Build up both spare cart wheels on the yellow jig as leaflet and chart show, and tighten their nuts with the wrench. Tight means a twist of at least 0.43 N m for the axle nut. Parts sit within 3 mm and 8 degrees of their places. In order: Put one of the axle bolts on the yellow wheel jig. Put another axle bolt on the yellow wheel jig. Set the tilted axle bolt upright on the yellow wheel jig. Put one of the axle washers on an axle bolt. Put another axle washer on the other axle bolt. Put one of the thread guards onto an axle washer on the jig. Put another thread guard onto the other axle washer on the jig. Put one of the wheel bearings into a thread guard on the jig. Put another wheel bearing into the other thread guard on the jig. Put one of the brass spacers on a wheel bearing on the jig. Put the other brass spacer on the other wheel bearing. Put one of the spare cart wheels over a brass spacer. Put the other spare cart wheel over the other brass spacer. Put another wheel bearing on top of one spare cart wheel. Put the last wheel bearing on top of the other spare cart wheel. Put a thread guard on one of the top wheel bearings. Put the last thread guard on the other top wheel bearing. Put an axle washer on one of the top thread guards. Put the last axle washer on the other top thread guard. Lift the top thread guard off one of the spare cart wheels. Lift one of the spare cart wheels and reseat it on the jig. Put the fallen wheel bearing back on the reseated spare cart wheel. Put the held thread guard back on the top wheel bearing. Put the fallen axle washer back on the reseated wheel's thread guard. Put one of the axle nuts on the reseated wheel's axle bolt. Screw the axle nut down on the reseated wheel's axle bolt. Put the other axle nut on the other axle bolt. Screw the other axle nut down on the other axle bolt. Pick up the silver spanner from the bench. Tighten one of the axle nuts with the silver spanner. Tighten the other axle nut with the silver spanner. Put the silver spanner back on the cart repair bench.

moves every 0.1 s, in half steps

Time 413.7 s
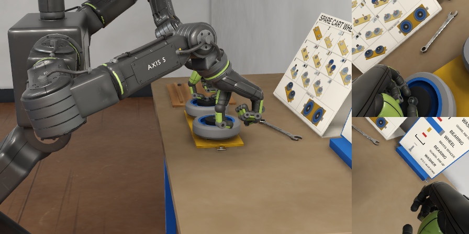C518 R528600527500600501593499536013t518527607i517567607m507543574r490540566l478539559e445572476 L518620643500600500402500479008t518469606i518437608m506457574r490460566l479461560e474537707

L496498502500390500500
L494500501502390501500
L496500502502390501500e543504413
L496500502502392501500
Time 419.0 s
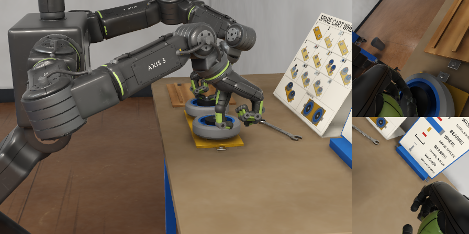C518 R528600527500600501593499536013t518527607i517567607m507543574r490540566l478539559e445572476 L517620641499600500590500457002t518466606i518443608m507455563r490457556l478458550e494558684

hold
L499498502
Lt499496498i501505498
L499498502501494498500t500499499i501502499
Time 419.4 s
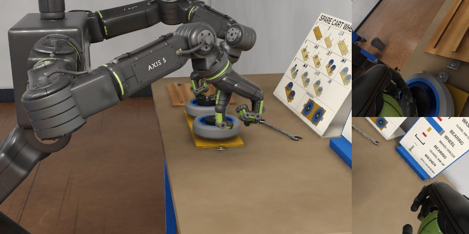C518 R528600527500600501593499536013t518527607i517567607m507543574r490540566l478539559e445572476 L517620641499600500591500458002t518466606i518443608m507455563r490457556l478458550e494558684

L499498502501486498500t500501500i500499500
L499498502500470500500t500504501i499497500
L499498502498450499500t500504500i499496499
L499498502498426499500e489506537
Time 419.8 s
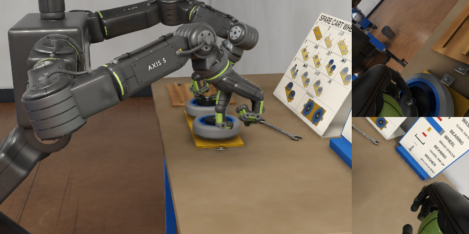C518 R528600526500600501593499536013t518527607i517567607m507543574r490540566l478539559e445572476 L517620641500600500598500479007t518470607i518440608m507455563r490457556l478458550e493559687

L499498502500408500500t500500499i500497500m500501504r500502504l500502503e481498548
L500498503500400500500t500499500m500502507r500501503l500501503
L502498501500402500500m500501508r500502507l501502506e467498567
L499496502497420500500m500500506r500501505l501501503
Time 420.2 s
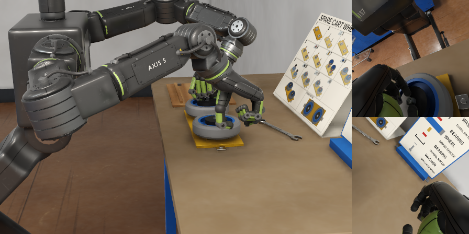C518 R528600527500600501593499536013t518527607i517567607m507543574r490540566l478539559e445572476 L518620641500600501587500549008t518470606i518437608m507457569r490459560l478460554e488559699

L499498502497442500500m500499504r500500504
L499498502500470500500r500500502l500500502
L497498500500492500500m500500502r500500502
hold
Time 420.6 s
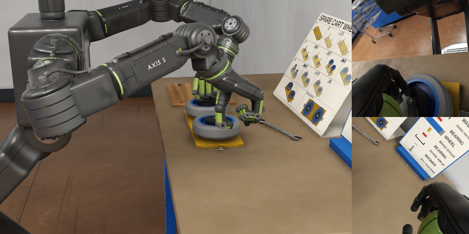C518 R528600527500600501593499536013t518527607i517567607m507543574r490540566l478539559e445572476 L518620641499600500571500571008t518470606i518437608m507457574r490459565l478460557e484559705

Lr500500501l500500502
Lt499495500i500505500l501501502
hold
Lt500496500i501505500
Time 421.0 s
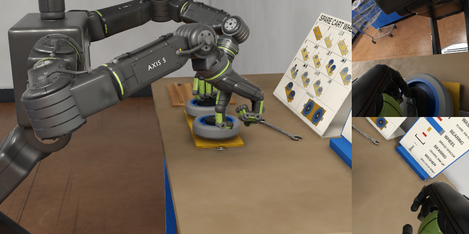C518 R528600527500600501593499536013t518527607i517567607m507543574r490540566l478539559e445572476 L518620641499600500571500570003t517467607i518440608m507457574r490459566l479461560e484559705

L499498502500506500500t501502500i501505500
L499498502500514500500t500501499i500502499
L497500500500530500500t500497497i500503497m500500498r500500498l500499498e514498475
L496500502500550500500t501493497i501504497m500500497r500500497l501500497
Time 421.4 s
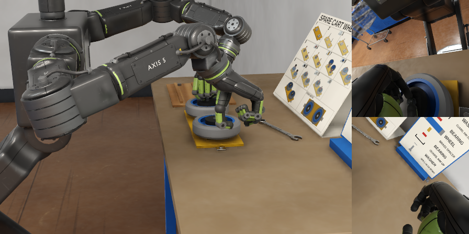C518 R528600527500600501593499536013t518527607i517567607m507543574r490540566l478539559e445572476 L517620641499600500579500561003t518467606i518443608m507457574r490459565l479461559e486559702

L496498502500578497500m500500497l501500497e531500443
L496498502500598497500t500494498i501506498m500500497r500500497l501500497
L496498502500588500500m500500497r500500497e526498439
L496498502502566501500i501506497m500500497l500500498
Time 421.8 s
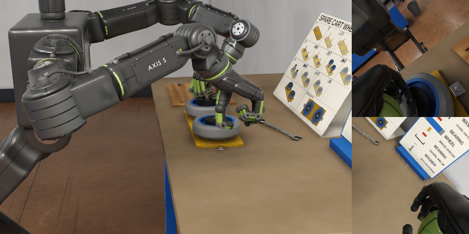C518 R528600526500600501593499536013t518527607i517567607m507543574r490540566l478539559e445573476 L517620641500600500600500503002t518466606i518442608m507457570r490459561l479461555e492559690

L498498503500534500500t500494497m500500497r500500497l500500498
L498498503500512500500
Lt499494497m500500497r500499497l500499498
hold
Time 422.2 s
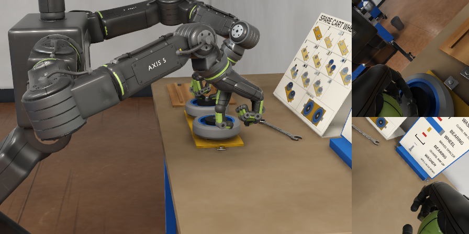C518 R528600527500600501593499536013t518527607i517567607m507543574r490540566l478539559e445573476 L517620641500600500599500487002t519467607i519442608m507457566r490459558l479460553e493559688

Lt499495498i501505498
Lt500498499i500502499m500500501r500500501l500500501
Lt500501500i500499500m500500502r500501501l500501501
Lt500503500i500497500
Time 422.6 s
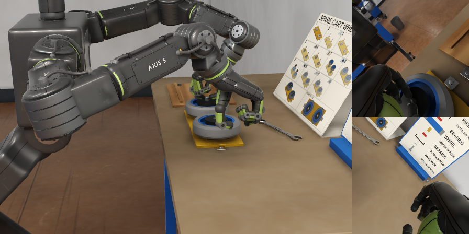C518 R528600527500600501593499536013t518527607i517567607m507543574r490540566l478539559e445573476 L517620641500600500599500487004t519467607i518441608m507457566r490459558l478460553e493559688

Lt500506500i500495500
Lt499507501i499492499m500500503r500500503l500500502
Lt499502500i499495500m500500505r500500504
Li499498500m499500505r500501503l500499504
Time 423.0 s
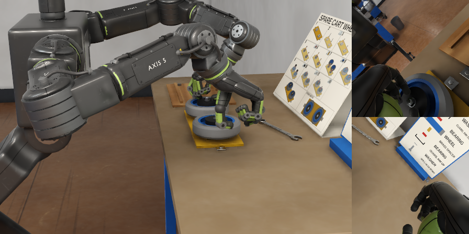C518 R528600527500600501593499536013t518527607i517567607m507543574r490540566l478539559e445573476 L517620641500600500599500487013t518473607i518434608m507457571r490460562l478461555e493559688

L497496500500496500500t499498499m499500504r500500502l500500503
L497482500500482500500r500500502l500500503
L499468502500464500500r500500502
L498470503498438499500m500499501r500500502e481482538
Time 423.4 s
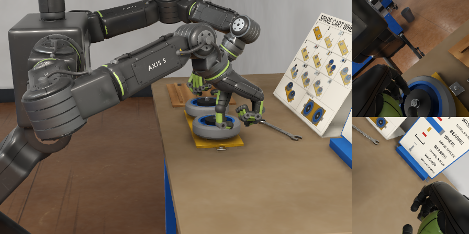C518 R528600526500600501593499536013t518527607i517567607m507543574r490540566l478539559e445573476 L517616641500600500600500507011t517472606i517434608m506457573r491460564l478461558e492558690

L498478503500418500500r500500502l501500501e476488552
L498482503500410500500e469490562
L497484500500412500500e462488564
L497486500500426500500e465490553
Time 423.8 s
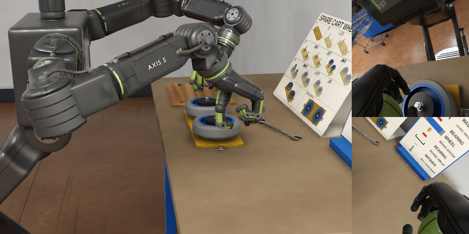C518 R528600527500600501593499536013t518527607i517567607m507543574r490540566l478539559e445572476 L517613641500600501575500566012t517472606i517434608m506456574r491460566l479461559e485555702

L499488502497444500500e469490542
L499492502497468500500
hold
hold
